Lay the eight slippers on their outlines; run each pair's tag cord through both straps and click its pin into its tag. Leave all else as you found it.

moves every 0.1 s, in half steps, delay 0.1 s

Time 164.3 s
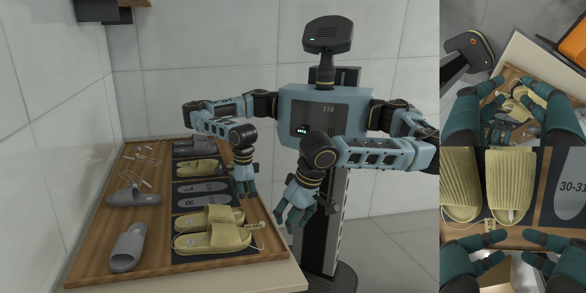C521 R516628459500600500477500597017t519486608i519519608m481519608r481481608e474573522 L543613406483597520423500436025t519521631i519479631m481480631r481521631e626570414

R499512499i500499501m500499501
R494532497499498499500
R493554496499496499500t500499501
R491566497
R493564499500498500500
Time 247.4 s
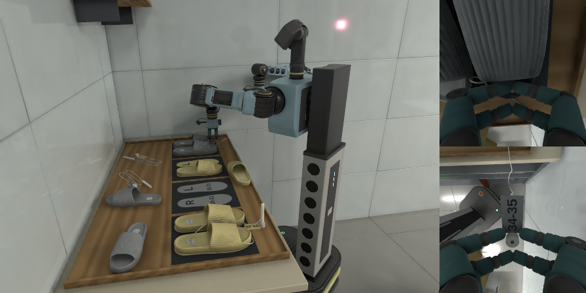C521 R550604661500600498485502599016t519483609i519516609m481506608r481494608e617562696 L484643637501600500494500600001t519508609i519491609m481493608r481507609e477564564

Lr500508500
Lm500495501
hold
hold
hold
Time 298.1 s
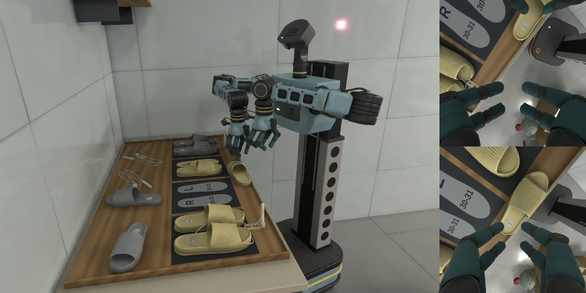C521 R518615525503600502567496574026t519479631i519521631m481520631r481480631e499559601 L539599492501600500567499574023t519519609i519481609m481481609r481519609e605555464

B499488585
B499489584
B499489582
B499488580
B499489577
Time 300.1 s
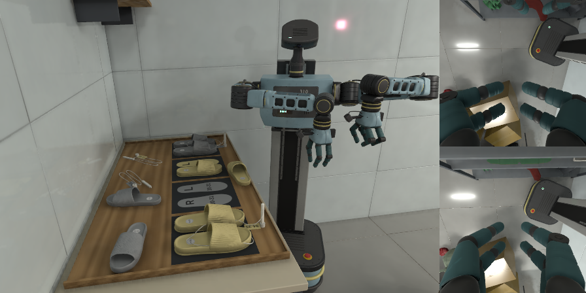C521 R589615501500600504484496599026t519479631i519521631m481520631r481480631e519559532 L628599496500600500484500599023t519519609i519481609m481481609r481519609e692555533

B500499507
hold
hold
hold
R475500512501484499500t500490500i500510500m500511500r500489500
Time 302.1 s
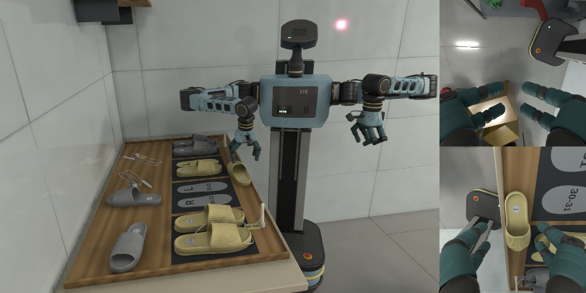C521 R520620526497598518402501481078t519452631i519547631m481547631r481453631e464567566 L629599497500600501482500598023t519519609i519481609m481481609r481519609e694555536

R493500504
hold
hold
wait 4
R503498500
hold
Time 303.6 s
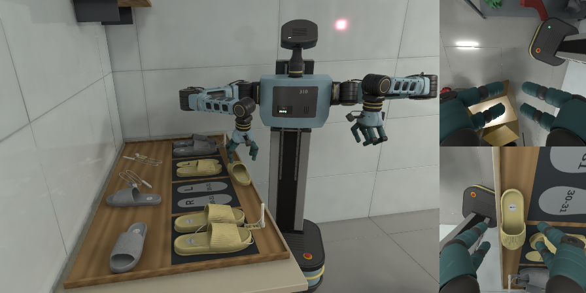C521 R518620526496598519403500477078t519452631i519547631m481547631r481453631e463568567 L629599497500600501482500598023t519519609i519481609m481481609r481519609e694555536

R501566501
R500584503
R500588503
R500578503
R500562503
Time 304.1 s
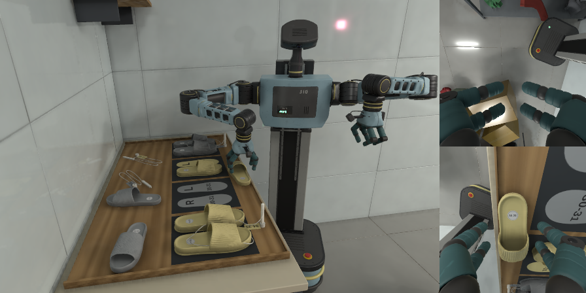C521 R518633526496598519403500477078t519452631i519547631m481547631r481453631e464571567 L629599497500600501482500598023t519519609i519481609m481481609r481519609e694555536

R500544503
R500526503
hold
hold
hold
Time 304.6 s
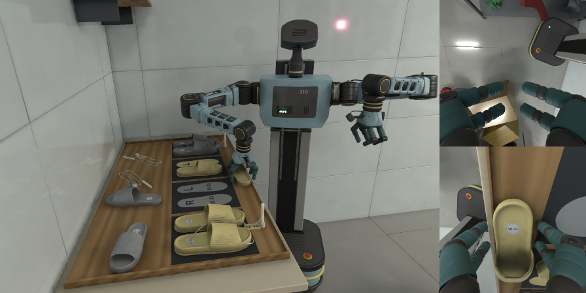C521 R518642527496598519403500476078t519452631i519547631m481547631r481453631e464575566 L629599497500600501482500598023t519519609i519481609m481481609r481519609e694555536

hold
Rt500511500i500488500m500489500r500511500
hold
Rt500511500i500489500m500489500r500511500
Rt500511500i500488500m500489500r500511500
Rt500499500i500488500m500501500r500499500
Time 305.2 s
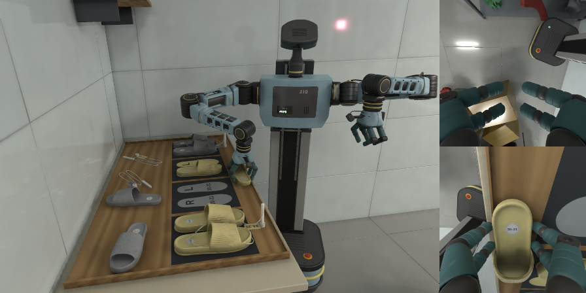C521 R518642527496598519403500476058t519462631i519537631m481539632r481462631e464575566 L629599497500600501482500598023t519519609i519481609m481481609r481519609e694555536

Rt500500499i500499500m500499500r500501500
Rt500505499i500492499m500490499r500509499
Rt500513498i500486497m500482497r500518497
Rt500515498i500480495m500478496r500523495
hold
Rm500479496
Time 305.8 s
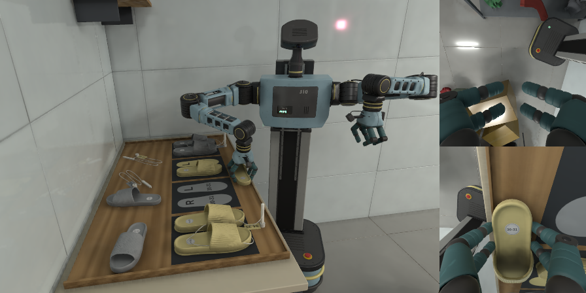C521 R518642527496598519403500476052t519465630i519534631m481538631r481463631e464574566 L629599497500600501482500598023t519519609i519481609m481481609r481519609e694555536

Ri500480496r500522496
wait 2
R501474501
R499442501
R484400504499508501500
R465378510499520501500
R422394519496546501500
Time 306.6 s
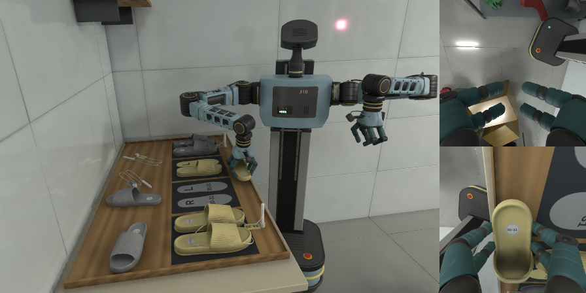C521 R518635526496598518403500477052t519465630i519533631m481538631r481463631e464572568 L629599497500600501482499598023t519519609i519481609m481481609r481519609e694555536

R380428528496570501500
R351464539496588501500
R339486550496596501500
R342496567496602501500
R351500584499604501500
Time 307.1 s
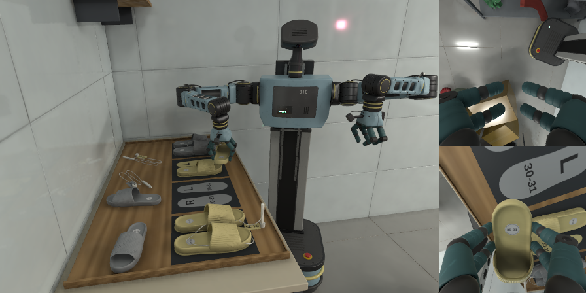C521 R498620531503599516402500517052t519465630i519533631m481538631r481463631e456568591 L629599497500600501482499598023t519519609i519481609m481481609r481519609e694555536

R366500606500606500500e522504661
R380500623503604500500e539508661 Le500504497
R394504637503602497500
R408514640504598496500
R429552618504580496500
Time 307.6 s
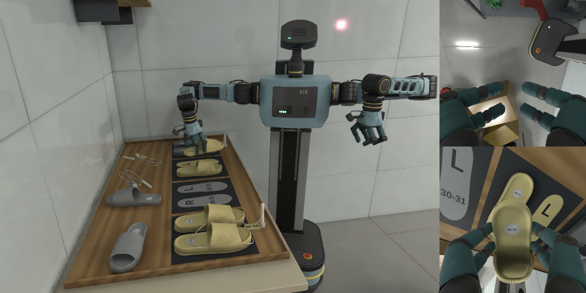C521 R467620553514599507445501584052t519465630i519533631m481538631r481463631e461569625 L629599497500600501482499598023t519519609i519481609m481481609r481519609e694556536

R450588588506558497500e545502569
R471602553504534499500e522504532 Le497494500
R486594526e507506510
R496570510
R501550504
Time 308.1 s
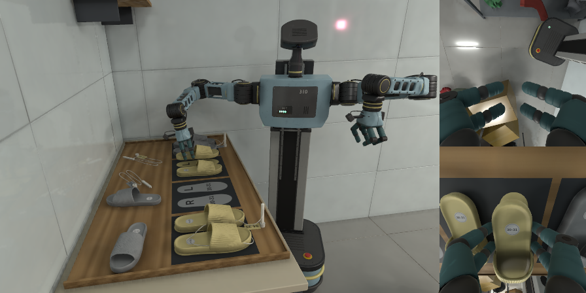C521 R457636570519598503483500599052t519465630i519533631m481538631r481463631e470570640 L629599497500600501482499598023t519519609i519481609m481481609r481519609e694555536

R503528503
hold
hold
hold
Rt500508499i500485497m500484498r500517498
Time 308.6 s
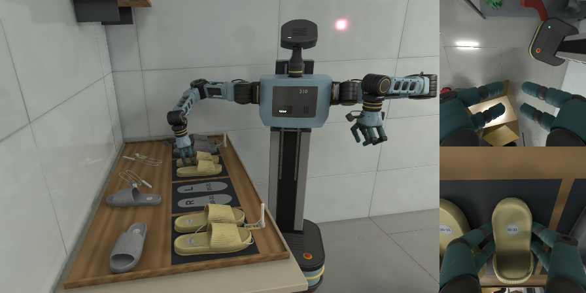C521 R457643570518598503483500599053t519464631i519534631m481538631r481462631e469570639 L629599497500600501482500598023t519519609i519481609m481481609r481519609e694555536

Rt500503500i500495500m500494500r500506500
Rt500499500i500501500m500501500r500499500
Rt500497500i500503500m500503500r500497500
Rt500495500i500505500m500505500r500495500
Rt500492500i500510500m500507500r500493500
Rt500494501i500511500m500505500r500496500
Ri500510500m500501500r500499500
Rt500500501i500503500
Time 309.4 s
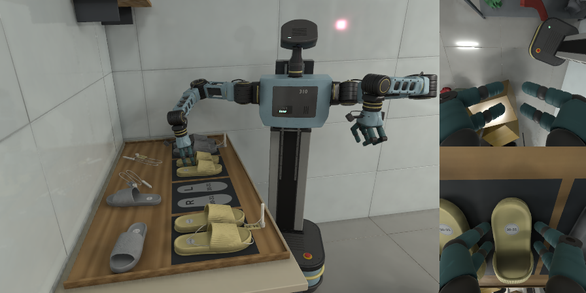C521 R457643570518598503483500599071t519456631i519544631m481545631r481456631e469570639 L629599497500600501482500598023t519519609i519481609m481481609r481519609e694555536

Rt500501500i500499500
hold
Ri500498500
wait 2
R501472501
R501442501
R501404501e509502511
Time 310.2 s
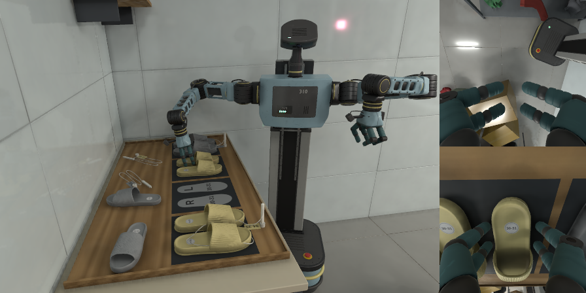C521 R457641570518598503483500599071t519457631i519544631m481544631r481456631e469570639 L629599497500600501482500598023t519519609i519481609m481481609r481519609e694555536

R501386501
R501390501
R501412501
R501444501
hold
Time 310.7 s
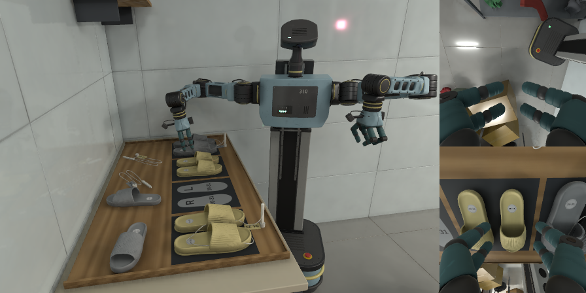C521 R457620570518598503483500599071t519457631i519544631m481544631r481456631e471569641 L629599497500600501482500598023t519519609i519481609m481481609r481519609e694555536

hold
hold
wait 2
Rt500496500i500503500m500503500r500497500
Rt500489501i500510501m500510501r500489501
Rt500482501i500518501m500518501r500482501
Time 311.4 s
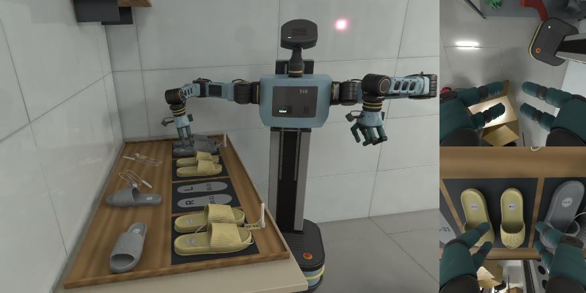C521 R457618570518598503483500599071t519456631i519544631m481544631r481456631e470569641 L629599497500600501482500598023t519519609i519481609m481481609r481519609e694555536

Rt500481500i500519500m500519500r500481500
Ri500514499m500514499r500486499
Rt500494499
Rr500497499
hold
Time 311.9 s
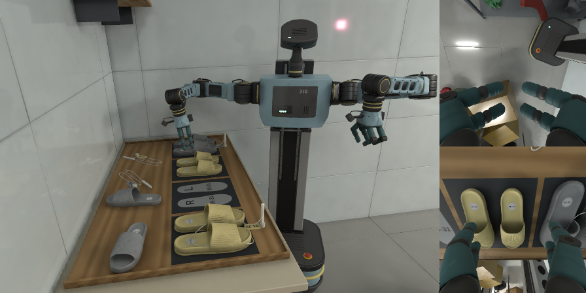C521 R457618570518598503483500599112t519434631i519566631m481566631r481434631e470569641 L629599497500600501482500598023t519519609i519481609m481481609r481519609e694555536

R500498503500502500500t500506500i500494500m500494500r500506500
R486500506500518503500t500512500i500488500m500488500r500512500
R469500509502536507500
R445500516502564513500t500510499i500490499m500490499r500510499e509502508
R427500521502584516500t500510499i500490499m500490499r500510499e511504514
R413500524500600517500t500511497i500489499m500489499r500511498e510502513
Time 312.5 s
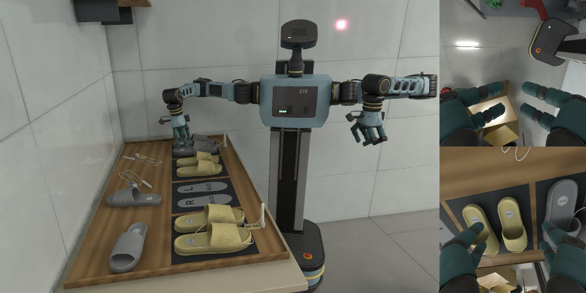C521 R451618571515599500507499600089t519448631i519553631m481553631r481447631e471569642 L629599497500600501482500598023t519519609i519481609m481481609r481519609e694555536

R407500524500606517500t500512490i500488493m500488493r500512492e506498506
R406500525500610517500t500517483i500487487m500487487r500514486e503496503
R407500524499610518500t500515484i500484483m500484483r500516483e500496500
R408500525497610517500t500511488i500487485m500487485r500513486e500498497
R410500524495610517500t500509493i500490489m500490489r500510490e494498494
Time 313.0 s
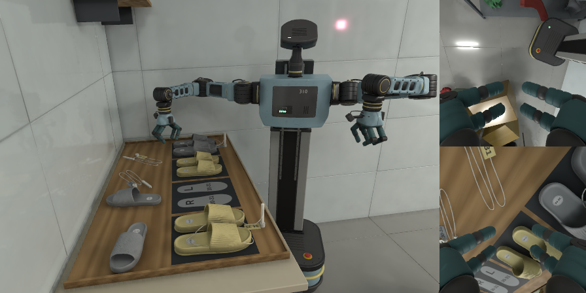C521 R431619576501600494575503566046t519471614i519533618m481533618r481467617e472569643 L629599497500600501482500598023t519519609i519481609m481481609r481519609e694555536

R408500522492610517500t500508496i500491493m500491493r500509494e491496492
R408500522492610517500t500503498i500492496m500492496r500507496e489498489
R407500524489610517500t500503499i500497498m500497498r500502498e486500486
R407500524485610516500i500497499m500497499r500503499e484502482
R404500524482610516500t500502499i500497498m500497498r500503498e483502480
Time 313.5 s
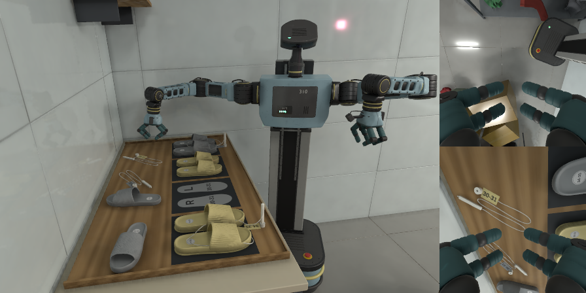C521 R411619581485599494599514492028t519478609i519522609m481522609r481477609e470568641 L629599497500600501482500598023t519519609i519481609m481481609r481519609e694555536

R404500524478610517500t501500500i500499500m500499500r500501500e483504478
R404500524475608517500t500500501i500499500m500499500r500501500e484506476 Le500500500
R404500524471606519500t500500501r500500501e484506476
R406500525469606520500e483506472
R407502524469606520500e481506465
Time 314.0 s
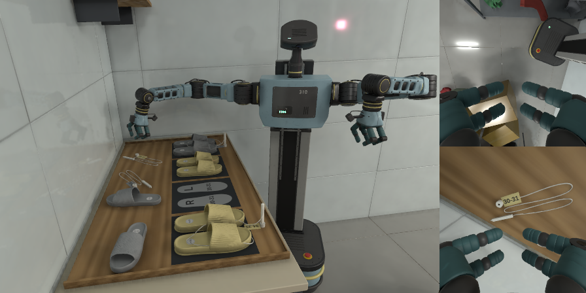C521 R390620585470595495562515423025t519479609i519521609m481521609r481479609e467569636 L629599497500600500482500598023t519519609i519481609m481481609r481519609e693555536

R410506521469604520500e478506459
R417514519472596520500
R439530514479570516500
R465542510487542510500
R486534506
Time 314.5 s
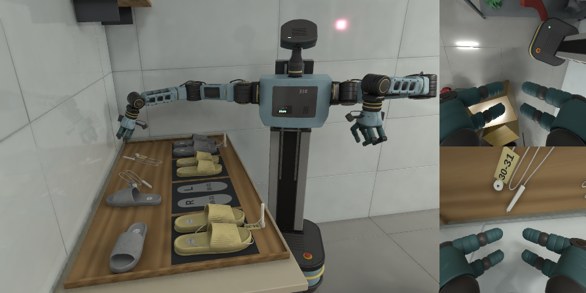C521 R373623589458591501500501400025t519480609i519521609m481521609r481479609e462570628 L629599497500600501482500598023t519519609i519481609m481481609r481519609e694555536

R497520503
hold
hold
hold
R501498501
R501508501
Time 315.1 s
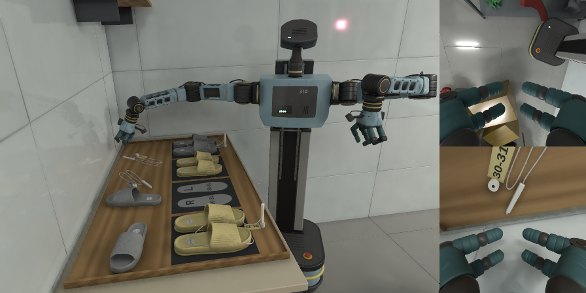C521 R371627590456590502495500400025t519480609i519521609m481521609r481479609e462570626 L629599497500600501482500598023t519519609i519481609m481481609r481519609e694555536

R503526500
R503548500
R503568500
R501574501
R503564500
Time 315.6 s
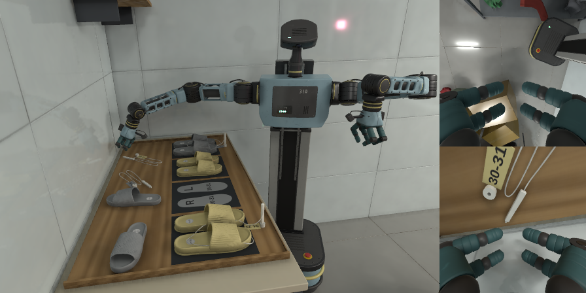C521 R371634589456590502495500400025t519480609i519521609m481521609r481479609e461571625 L629599497500600500482500598023t519519609i519481609m481481609r481519609e694555536

R501548501
R503534503e496512490
R503522503e500508494
hold
hold
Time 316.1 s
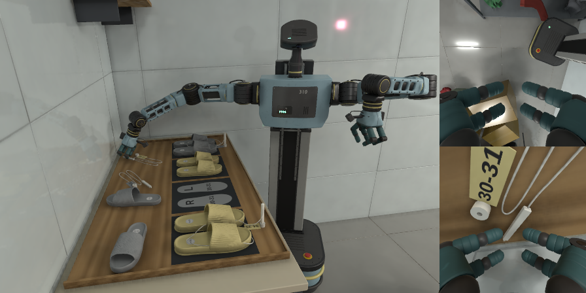C521 R371645589456590502495500400025t519480609i519521609m481521609r481479609e460572622 L629599497500600500482500598023t519519609i519481609m481481609r481519609e694555536

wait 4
R503498500
hold
R504496499
R503496500
hold
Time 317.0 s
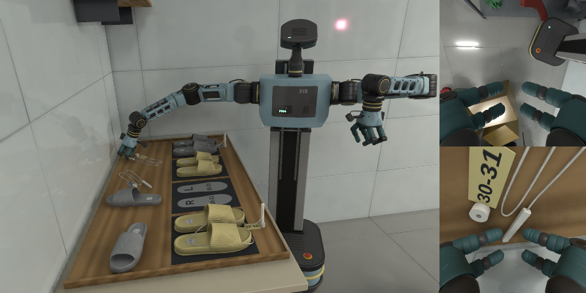C521 R372645589456590502495500400025t519480609i519521609m481521609r481479609e460572622 L629599497500600501482500598023t519519609i519481609m481481609r481519609e694555536

hold
Rt500505500i500495501m500495501r500505500
hold
Rt500505500i500495500m500495500r500505500
Rt500505500i500495500m500495500r500505500
Rt500505500i500495500m500495500r500505500
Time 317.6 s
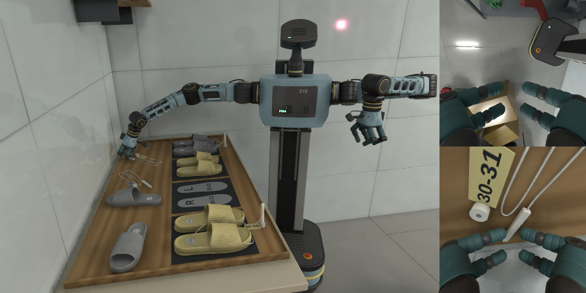C521 R372645589456590502495500400015t519485609i519516609m481516609r481484609e460572622 L629599497500600501482500598023t519519609i519481609m481481609r481519609e694555536

Rt500505500i500495500m500495500r500505500
Rt500505500i500495500m500495500r500505500
Rt500505500i500495500m500495500r500505500
Rt500505500i500495500m500495500r500505500
Rt500500499i500500499m500495500r500505500
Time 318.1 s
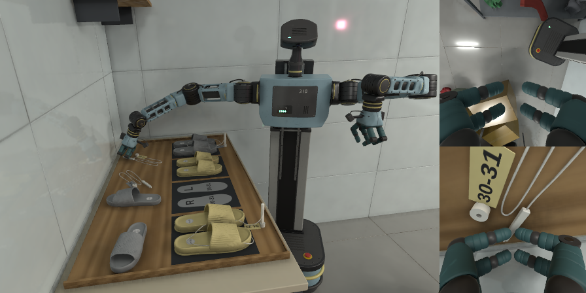C521 R372645589456590502495500400003t519491610i519511610m481509609r481491609e460572622 L629599497500600500482500598023t519519609i519481609m481481609r481519609e694555536

Rt500502498i500497497m500499499r500501499
Rt500503497i500494495m500498497r500502497
Ri500495496
hold
Ri500495497
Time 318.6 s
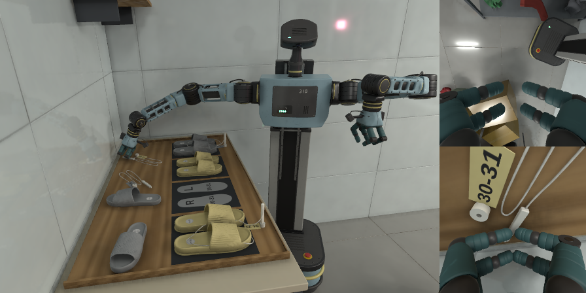C521 R372645589457590502495500400002t519492609i519510610m481507608r481493608e460572622 L629599497500600501482500598023t519519609i519481609m481481609r481519609e694555536

Rt500502499
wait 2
R501472501
R501442501
R503400500500498503500t500502499m500498499
R510372496500494503500r500502499
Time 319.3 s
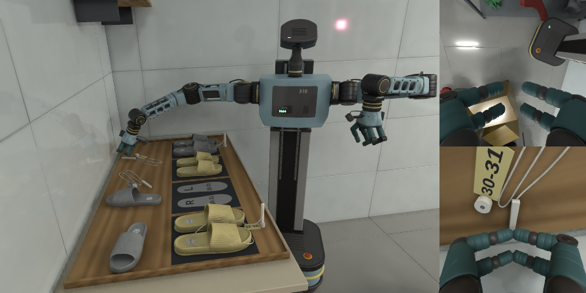C521 R372640589457590502495500400000t519494608i519507608m481506608r481493607e461572623 L628599497500600501482500598023t519519609i519481609m481481609r481519609e694555536

R534368474499478501500i500498499e519496541
R562386448500456500500
R588424421500436500500
R606460405500422500500
R616484395500414500500t500501500i500499500m500499500r500501500
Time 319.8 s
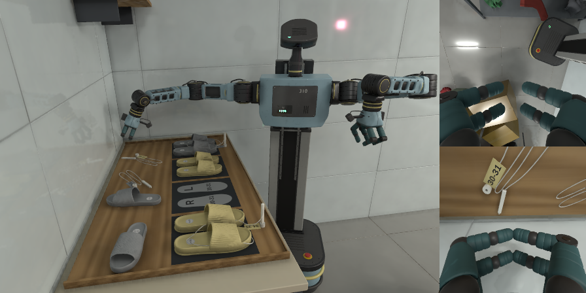C521 R382618580457590491521500402000t519494608i519507608m481506608r481493608e465570632 L629599497500600501482500598023t519519609i519481609m481481609r481519609e694555536

R622494392500410500500e514512522
R623498391499408499500
R623500388499408499500i500498499m500498499
R623500388499408499500
R623500388499408499500
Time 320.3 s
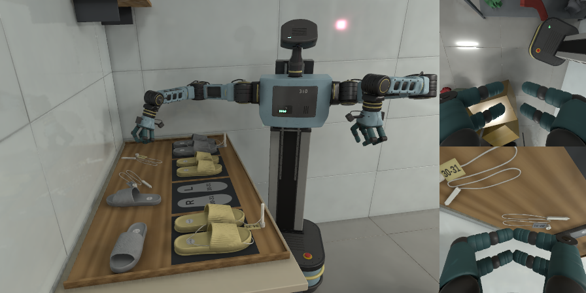C521 R406617556470590467575501434000t519494609i519507609m481507608r481493608e467572637 L629599497500600501482500598023t519519609i519481609m481481609r481519609e694555536

R622498387499408499500r500502499e477502461
R622498387499408499500e471504447
R622498387499408499500e468504435
R622498387499408499500
R622498387499408499500
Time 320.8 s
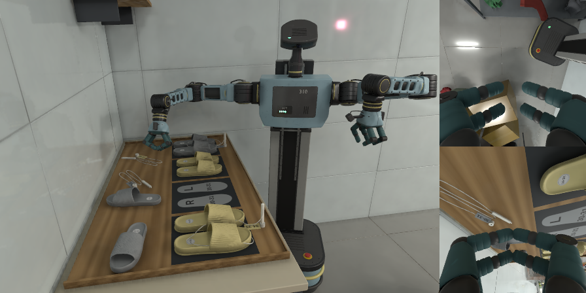C521 R432617532496590456600501493000t519494609i519507609m481506608r481493608e463572629 L629599497500600500482500598023t519519609i519481609m481481609r481519609e694555536

R620502388499410499500
R615522394499414499500
R605548404499422499500
R575588431499444499500
R545618460499468499500
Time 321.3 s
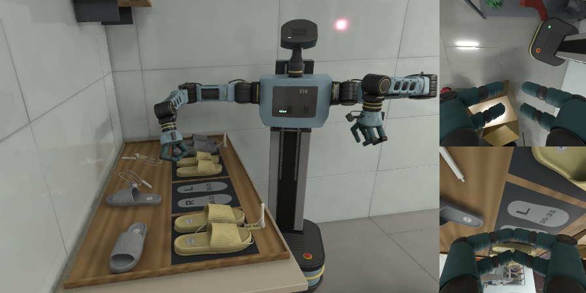C521 R455622510522590463586500552000t519494609i519507609m481506608r481493608e457569608 L629599497500600500482500598023t519519609i519481609m481481609r481519609e694555536

R521618484
R508600497
R503572503
R503550503
R503528503
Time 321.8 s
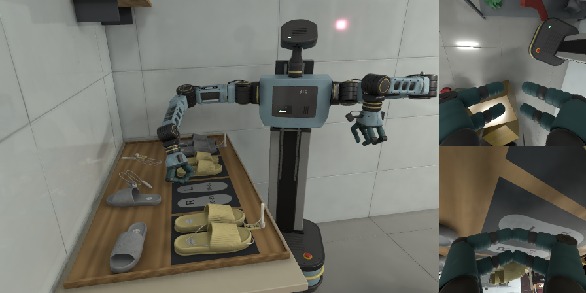C521 R459643507527590465580500560000t519494609i519507609m481506608r481493608e456570599 L629599497500600500482500598023t519519609i519481609m481481609r481519609e694555536

R501512501
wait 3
Rt500500499i500500499m500500499r500500499
Rt500494500i500505500m500506500r500495500
Rt500488501i500511501m500512501r500488501
Rt500487501i500512501m500513501r500487501
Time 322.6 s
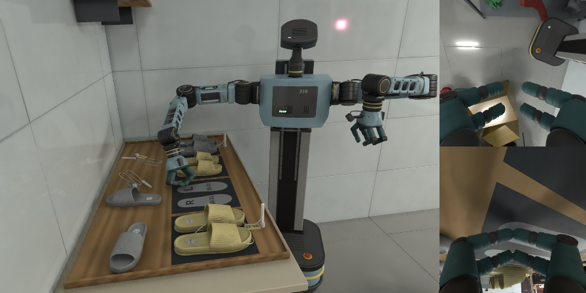C521 R459645507526590464581500559000t519494608i519508609m481507608r481493608e456571598 L629599497500600501482500598023t519519609i519481609m481481609r481519609e694555536

hold
hold
hold
hold
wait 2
R501472501t500502499i500497498m500497499r500503499
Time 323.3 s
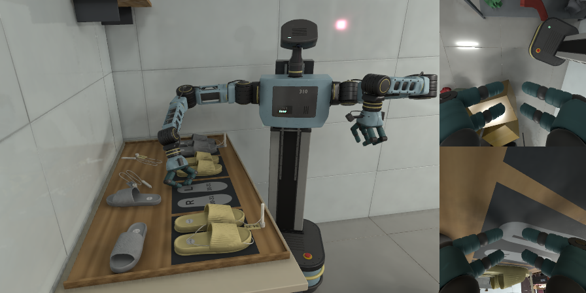C521 R459645507526590464581500559024t519480609i519520610m481520609r481479609e456571598 L629599497500600501482500598023t519519609i519481609m481481609r481519609e694555536

R501442501t500506496i500490494m500491495r500509495
R499400504500502500500t500503499i500495498m500496498r500504498
R490376513500508500500t500507496i500490494m500490494r500510494
R465380539500528500500t500499502i500503503m500502503r500498503
R437404567500552500500m500503503
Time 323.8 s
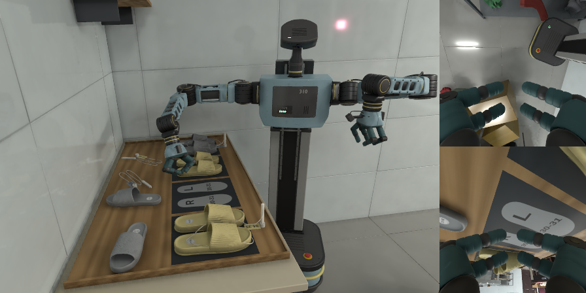C521 R458629508525590463582500557010t519486606i519512605m481513605r481487605e456569602 L629599497500600501482500598023t519519609i519481609m481481609r481519609e694555536

R411440592500572500500e518512602 Le499500499
R395470607501584499500e527520607
R390490613501590499500
R388500615501592499500
R387500613500592500500
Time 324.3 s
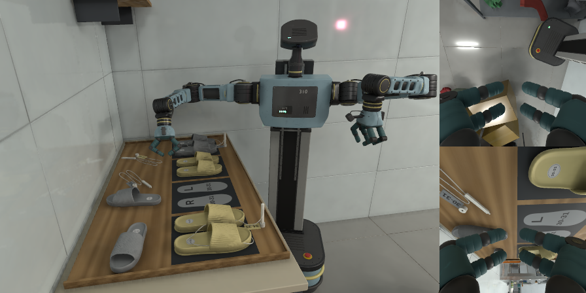C521 R438619527503590456600500507017t519483609i519517609m481517609r481483609e460571622 L629599497500600501482500598023t519519609i519481609m481481609r481519609e694555536

R385500615500592500500e530504560
R385498615501592501500e527506549
R385500615501594501500
R384500613501594501500
R384500613501594501500
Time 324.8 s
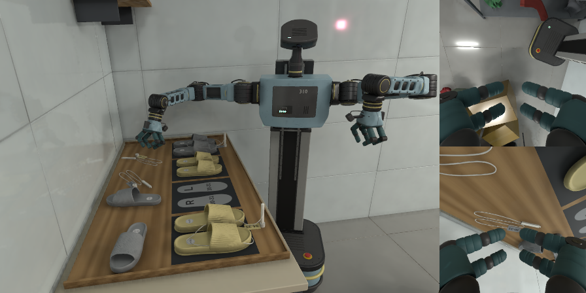C521 R413619550476590463583499444017t519483609i519517609m481517609r481483609e466572635 L629599497500600501482500598023t519519609i519481609m481481609r481519609e694555536

R384498613501594501500e500496500
R384498613501594501500
R384500613501594501500
R385502612501592501500
R388508606501590501500
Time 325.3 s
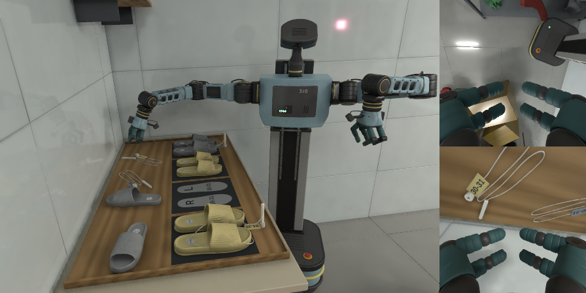C521 R391619571460590484537499407017t519483609i519517609m481517609r481483609e467571635 L629599497500600500482500598023t519519609i519481609m481481609r481519609e694555536

R398516599501582501500
R427532572503560503500
R461544543503534503500e487506468
R485536519
hold
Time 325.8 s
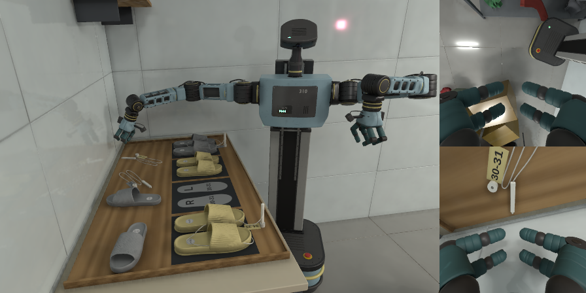C521 R372626590457590506486500401017t519483609i519517609m481517609r481483609e461570626 L629599497500600500482500598023t519519609i519481609m481481609r481519609e694555536

hold
hold
hold
R503520500499502501500
R503544500
R501570501
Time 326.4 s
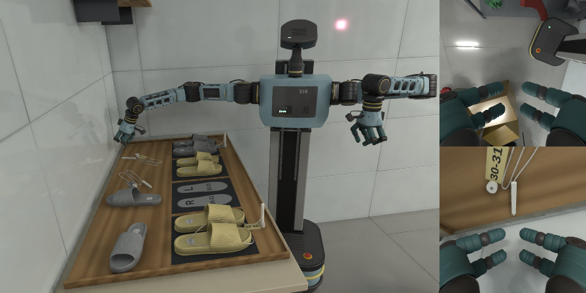C521 R371628590457590507485500401017t519483609i519517609m481517609r481483609e461570625 L629599497500600500482500598023t519519609i519481609m481481609r481519609e694555536

R501582501
R503574503
R503556503
R503538503
R503526503
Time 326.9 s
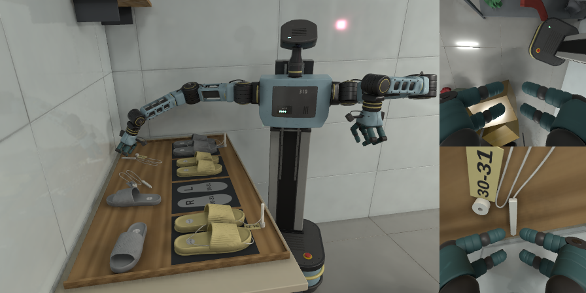C521 R371643590457590507484500401017t519483609i519517609m481517609r481483609e460571621 L629599497500600501482500598023t519519609i519481609m481481609r481519609e694555536

R503516500
hold
hold
hold
R501498501
